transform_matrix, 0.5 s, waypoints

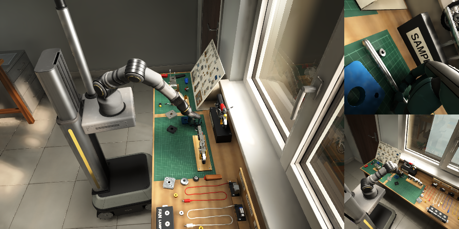R 506 -128 -1, -8 -25 -97, 99 -13 -5, 0, tips 15 31 90, 16 45 91, 6 36 55. Base. Camera 249 -1055 998, 10 72 -68, 98 -18 -5
matrix: 0.110 0.991 -0.081 0.506 0.961 -0.127 -0.247 -0.128 -0.255 -0.051 -0.966 -0.001; gripper: 0.000; thumb: 0.015 0.031 0.090; index: 0.016 0.045 0.091; middle: 0.006 0.036 0.055
base: 0.000 0.000 0.000

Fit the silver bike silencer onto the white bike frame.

matrix: 0.107 0.991 -0.083 0.506 0.961 -0.125 -0.247 -0.128 -0.255 -0.053 -0.965 0.014; thumb: 0.016 0.034 0.090; index: 0.016 0.043 0.090; middle: 0.006 0.038 0.054
